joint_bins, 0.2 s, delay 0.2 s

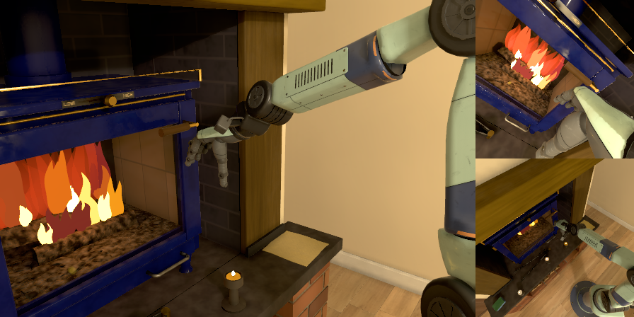R joints 82 12 26 102 21 17 -31, 363 -471 1039, 19 -19 -96, 68 -68 27, 96, tips 15 -8 124, 21 100 126, 4 106 125, -13 104 123, -28 99 105. Camera 381 382 1332, -10 -95 -30, -99 11 -1

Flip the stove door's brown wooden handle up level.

140 103 124 148 172 143 87 255 128 128 128 128 128 128 128 128 128 128 128 128 128 128 128
